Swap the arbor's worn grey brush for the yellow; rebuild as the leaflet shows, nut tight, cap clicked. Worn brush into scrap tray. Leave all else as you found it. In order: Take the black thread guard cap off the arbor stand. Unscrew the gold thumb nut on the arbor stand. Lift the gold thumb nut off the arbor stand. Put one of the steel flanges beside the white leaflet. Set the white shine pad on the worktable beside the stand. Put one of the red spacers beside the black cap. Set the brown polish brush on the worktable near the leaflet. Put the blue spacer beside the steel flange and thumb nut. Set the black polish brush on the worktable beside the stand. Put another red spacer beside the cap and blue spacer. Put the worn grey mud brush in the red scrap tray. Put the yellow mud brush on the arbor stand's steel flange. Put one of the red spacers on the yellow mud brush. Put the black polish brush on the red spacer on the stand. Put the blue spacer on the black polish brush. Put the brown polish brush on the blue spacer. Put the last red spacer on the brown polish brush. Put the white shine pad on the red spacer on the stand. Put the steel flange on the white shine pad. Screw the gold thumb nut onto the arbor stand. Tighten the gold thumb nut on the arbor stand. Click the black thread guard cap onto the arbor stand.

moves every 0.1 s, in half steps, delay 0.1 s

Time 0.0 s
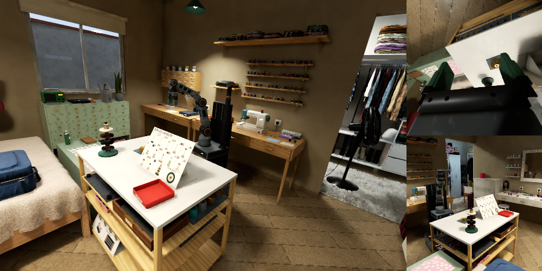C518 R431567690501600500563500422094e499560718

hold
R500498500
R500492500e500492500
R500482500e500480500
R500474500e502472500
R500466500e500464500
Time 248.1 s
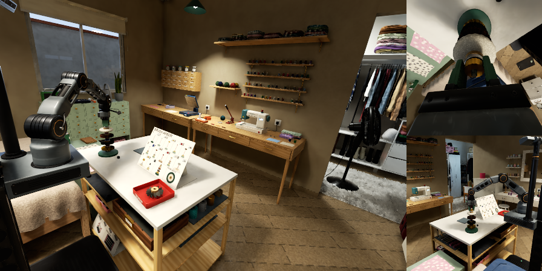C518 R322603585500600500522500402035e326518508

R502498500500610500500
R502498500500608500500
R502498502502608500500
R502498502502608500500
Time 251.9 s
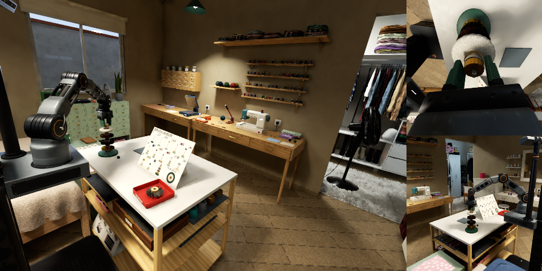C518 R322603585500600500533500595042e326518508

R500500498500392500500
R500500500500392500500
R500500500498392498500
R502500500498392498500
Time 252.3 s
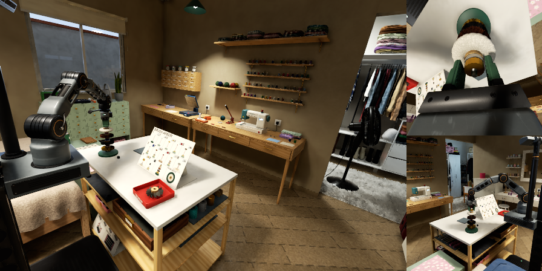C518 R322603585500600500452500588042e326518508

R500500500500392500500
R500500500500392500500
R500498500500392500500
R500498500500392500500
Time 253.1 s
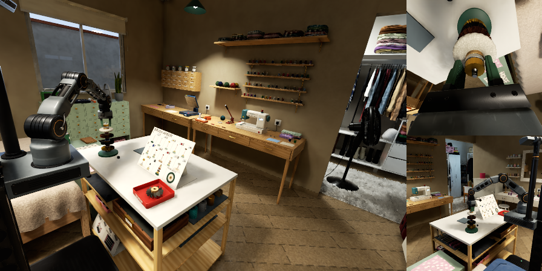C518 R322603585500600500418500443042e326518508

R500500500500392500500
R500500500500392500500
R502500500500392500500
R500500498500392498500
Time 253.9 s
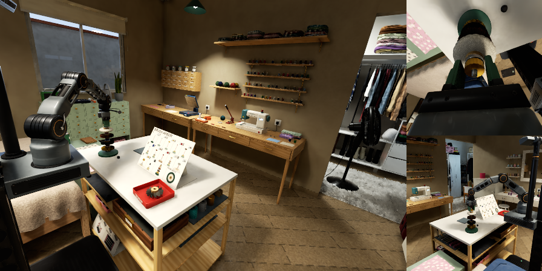C518 R322603585500600500565500424042e326518508

R500500500500400500500
R500500500500438500500
hold
hold
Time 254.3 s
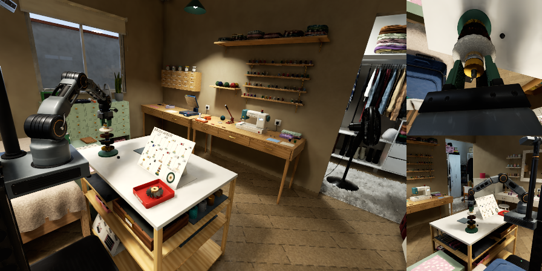C518 R322603585500600500598500482042e326518508

R500498500500500500460
R502498500500500500460
R502500500500500500460
hold
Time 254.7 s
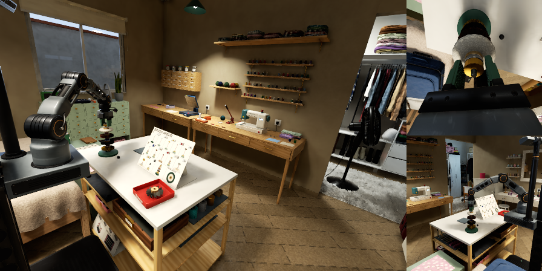C518 R323603585500600500599500483042e326518508

R500500500500500500463
hold
R502500500500508500500
R502500500500548500500
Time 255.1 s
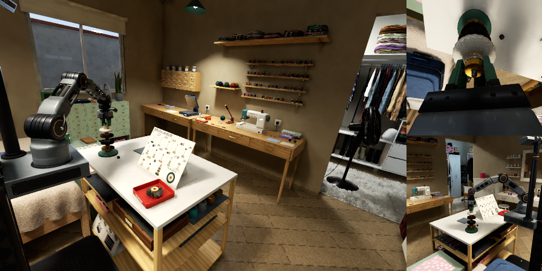C518 R322603585500600500598500483034e326518508

R502500500500588500500
R502500500500604500500
R500500500500608500500
R500500500500608500500
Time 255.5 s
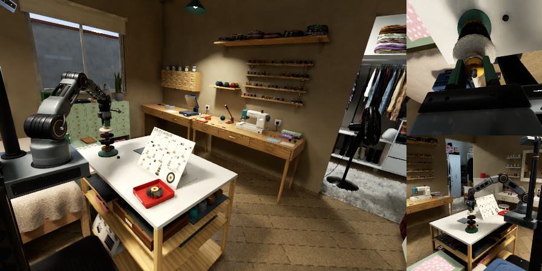C518 R322603585500600500567500426034e326518508

R500500500500608500500
R500500500500608500500
R500500500500608500500
R500500500500608500500
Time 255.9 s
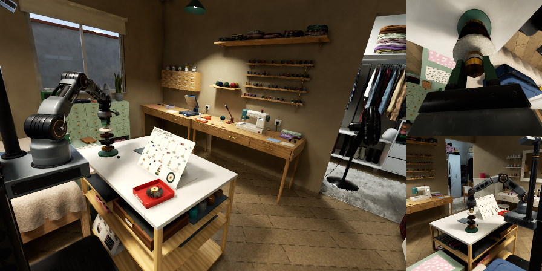C518 R322603585500600500490500400034e326518508

R500500500502608500500
R502500502502608500500
R502500502502608500500
R502500502502608500500
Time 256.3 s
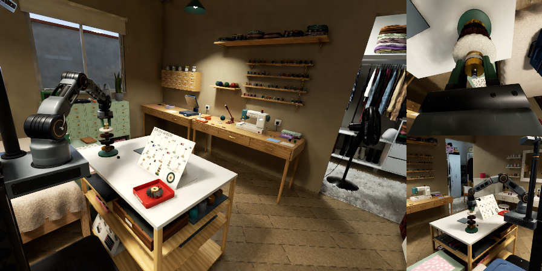C518 R322603585500600499420500440034e326518508

R502500502502610500500
R502500502502610500500
R502500502502608500500
R502500502502608500500
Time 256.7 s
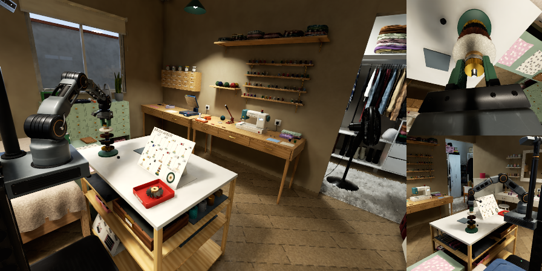C518 R322603585500600499402500520034e326518508

R502500502502608500500
R502500502502608500500
R502500502502608500500
R502500502502608500500
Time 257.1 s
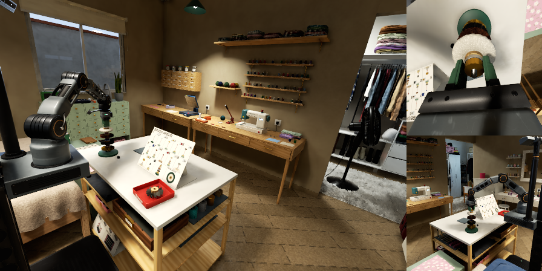C518 R322603585500600499449501586034e326518508

R504500502502608500500
R504500502502608498500
R504500500502608498500
R504500500502608500500
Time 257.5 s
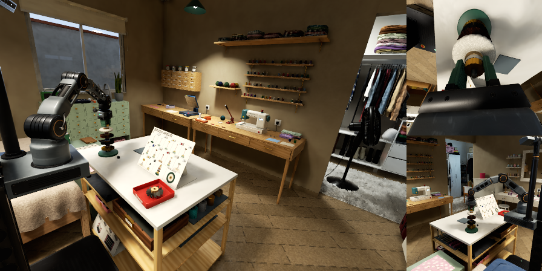C518 R322603585500600499529501596034e326518508

R504500500500608500500
R504500500500610500500
R502500500500602500500
R502500500500562500500
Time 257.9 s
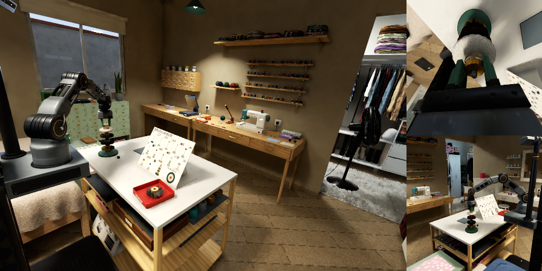C518 R322603585500600500590500543034e326518508

R502500500500520500500
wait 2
R502500500500500500510
R502500500500500500508
hold
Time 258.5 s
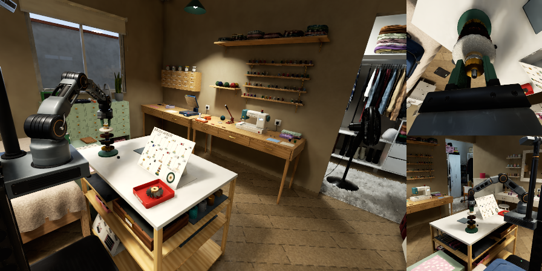C518 R322603585500600500597500525034e326518508

hold
hold
hold
R500500498500474500500
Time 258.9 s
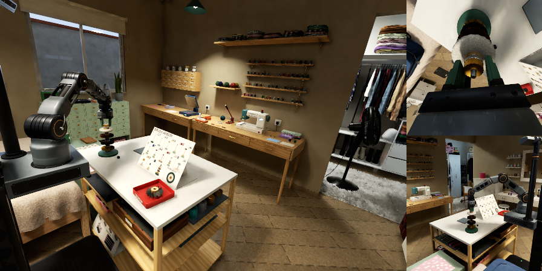C518 R323603585500600500597500525042e326518508

R500500498500430498500
R500500500500400498500
R498500500500392500500
R500500500500392500500
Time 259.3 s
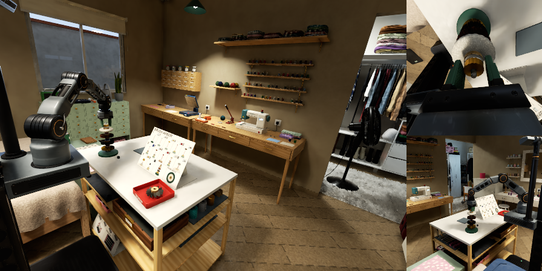C518 R322604585500600500568500573042e326518508

R500498500500392500500
R502500500500392500500
R502500500500392500500
R502500500498392500500
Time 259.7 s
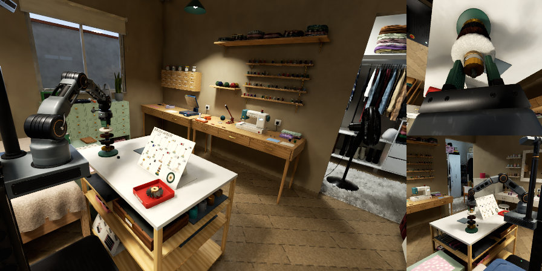C518 R323604585500600500491500600042e326518508

R500500500498392500500
R500500500500392500500
R500500500500392500500
R500500500500392500500
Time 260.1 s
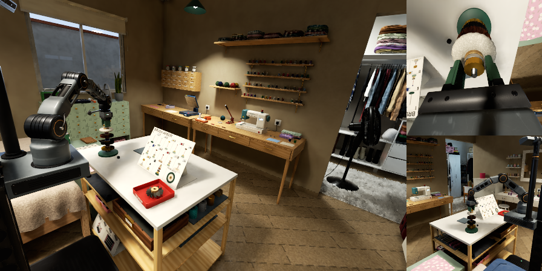C518 R323604585500600500420500560042e326518508

R500500500500392500500
R500500498500392500500
R500498498500392498500
R500498500500392498500
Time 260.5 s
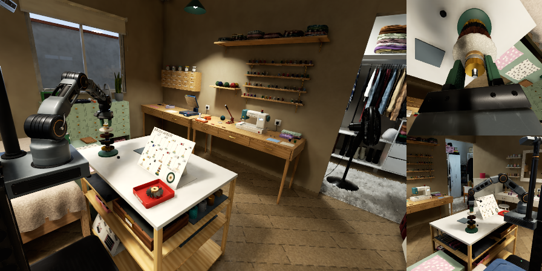C518 R323604585500600500402500481042e326518508

R500500500500392500500
R500500500500392500500
R500500500500392500500
R500500500500392500500
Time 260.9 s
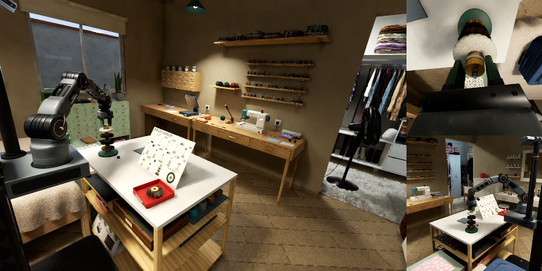C518 R323603585500600500448500414042e326518508

R500500500500392500500
R500500500500392500500
R500500500500392500500
R500500500500394498500
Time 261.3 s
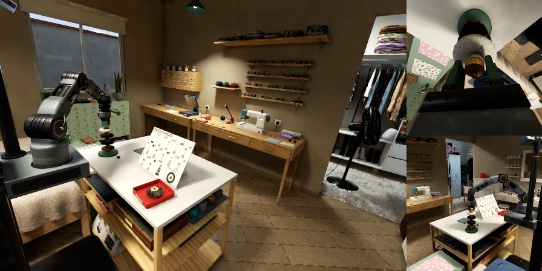C518 R322604585500600500529500404042e326518508

R502500500500394498500
R500500500500392500500
R500500500500392500500
R500500500500416500500
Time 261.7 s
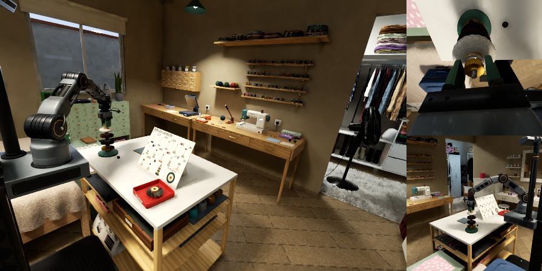C518 R322604585500600500590500457042e326518508

R500498500500460500500
hold
hold
R500500500500502500460
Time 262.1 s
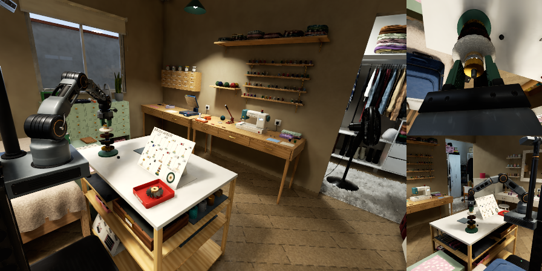C518 R322603585500600500599500484042e326518508

R500500500500502500460
R500500498500500500460
hold
R502500500500500500464
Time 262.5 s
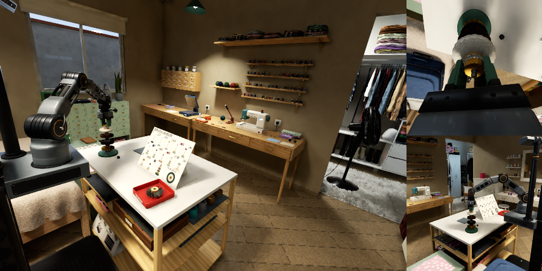C518 R322603585500600500599500483035e326518508

hold
R502500500500524500500
R502500500500564500500
R502500500500592500500
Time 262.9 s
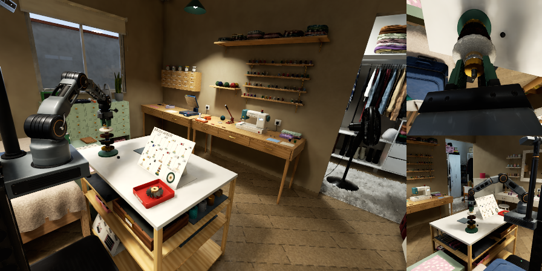C518 R322603585500600500595500469035e326518508

R502500500500600500500
R500500500500600500500
R500500500500600500500
R500500500500600502500
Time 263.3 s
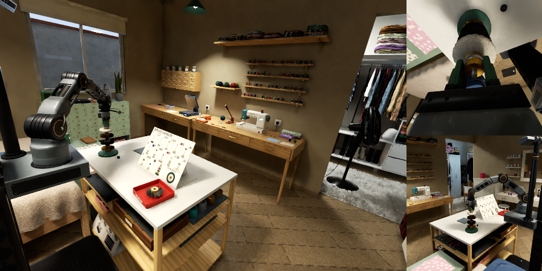C518 R322604585500600500547499412035e326518508

R500500500502600502500
R502500500502600500500
R500500500500600500500
R500500500500600500500
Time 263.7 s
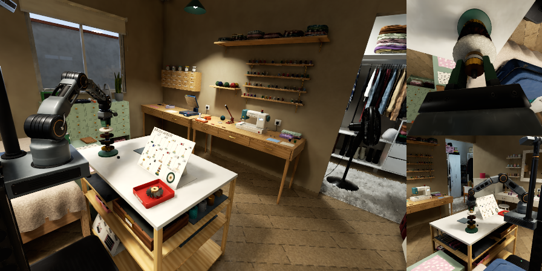C518 R322604585500600500473500404034e326518508

R500500502500600500500
R500500502500600500500
R502500502500602500500
R502500502500602500500
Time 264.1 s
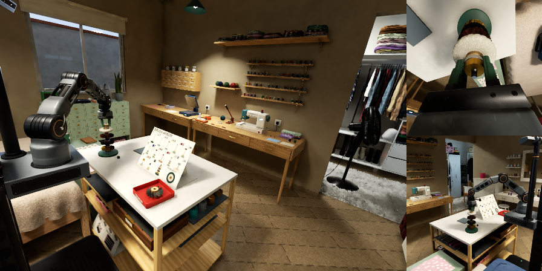C518 R322604585500600500414500449034e326518508

R502500502502602500500
R502500502502604500500
R502500502502604500500
R502500502500580500500
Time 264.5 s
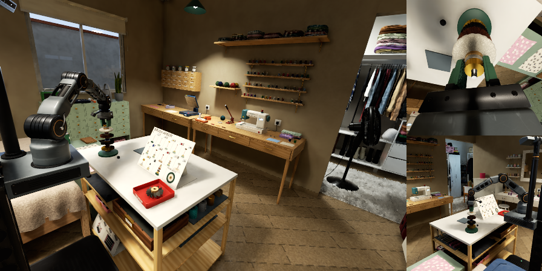C518 R322604585500600500403500524035e326518508

R502500500500540500500
hold
R502500500500504500500
hold
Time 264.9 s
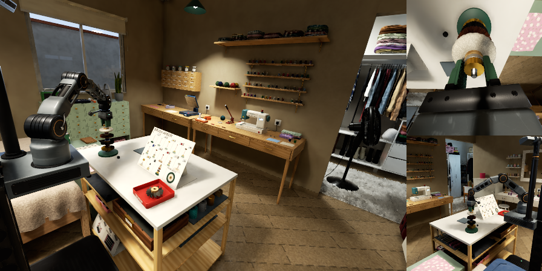C518 R322604585500600500412500548035e326518508

hold
R502500500500502500517
hold
hold
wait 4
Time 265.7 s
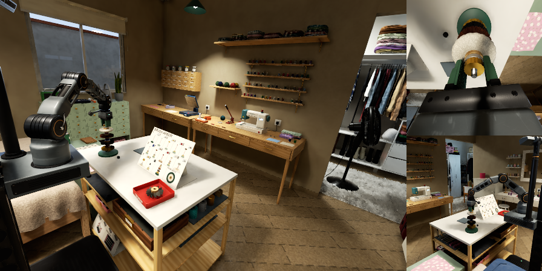C518 R323604585500600500413500549041e326518508

hold
R498500498
hold
hold
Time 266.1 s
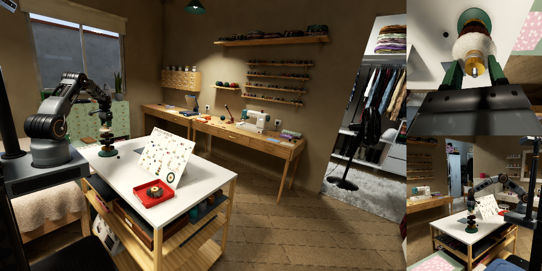C518 R323604585500600500413500549052e326518508

hold
R500468500500498500490
R504436498
R528430482500502500500
